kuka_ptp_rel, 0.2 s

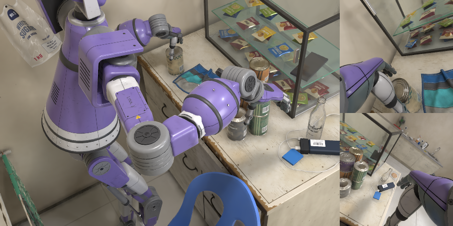R joints 87 107 -74 125 81 -55 24, 349 -418 361, 0 0 -100, 100 0 0, 96, tips 15 -12 123, 21 106 124, 4 106 125, -13 107 122. L joints 17 24 -21 115 -9 -94 63, 415 238 121, 0 0 -100, -76 -65 0, 96, tips 15 9 124, 21 -102 125, 4 -103 125, -12 -103 122. Torso joints 520. Camera -242 -1082 1331, 28 62 -74, 87 -49 -9

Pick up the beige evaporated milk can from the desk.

L: PTP_REL {A1 -0.83, A2 0.35, A3 -1.60, A4 -2.96, A5 -1.05, A6 3.54, A7 2.33}
L: GRIP(87.0)
L: SET_thumb({thumb_x 0.2, thumb_y -4.6, thumb_z 0.2})
L: SET_index({index_x -0.1, index_y 4.2, index_z 0.0})
L: SET_middle({middle_x 0.0, middle_y 3.3, middle_z 0.0})
L: SET_ring({ring_x 0.1, ring_y 3.5, ring_z 0.0})
